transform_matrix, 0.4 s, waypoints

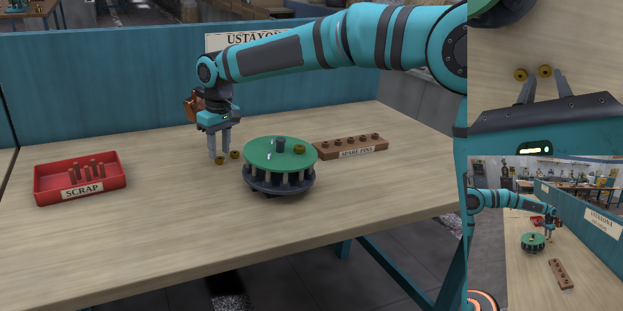R 781 -113 838, 0 0 -100, 16 99 0, 37. Base. Camera 225 545 1294, 53 -70 -48, -79 -61 0
matrix: -0.987 0.162 0.000 0.781 0.162 0.987 0.001 -0.113 0.000 0.001 -1.000 0.838; gripper: 0.037
base: 0.000 0.000 0.000

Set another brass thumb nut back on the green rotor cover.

matrix: -0.986 0.164 0.004 0.779 0.164 0.986 0.000 -0.112 -0.004 0.001 -1.000 0.815
